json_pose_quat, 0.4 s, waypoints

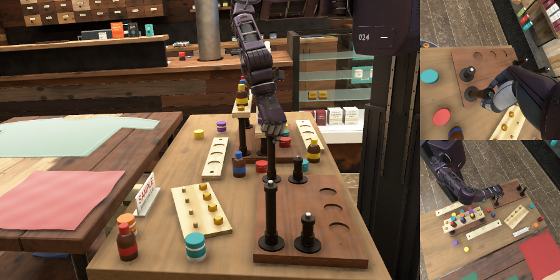R 463 -55 155, -4 -31 -95, 10 94 -32, 11, tips 12 22 104, 13 55 105, 6 37 55, -8 34 49, -17 33 45. Base. Camera 1058 610 477, -48 -81 -34, -84 54 -7
{"arm": {"position": [0.463, -0.055, 0.155], "rotation": [0.010, -0.052, -0.986, 0.160], "gripper": 0.011, "thumb": [0.012, 0.022, 0.104], "index": [0.013, 0.055, 0.105], "middle": [0.006, 0.037, 0.055], "ring": [-0.008, 0.034, 0.049], "little": [-0.017, 0.033, 0.045]}, "base": [0.000, 0.000, 0.000]}

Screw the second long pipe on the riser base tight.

{"arm": {"position": [0.462, -0.055, 0.155], "rotation": [0.080, -0.482, -0.861, 0.141], "gripper": 0.000, "thumb": [0.015, 0.039, 0.099], "index": [0.016, 0.038, 0.100], "middle": [0.006, 0.038, 0.053], "ring": [-0.009, 0.035, 0.048], "little": [-0.017, 0.034, 0.043]}}
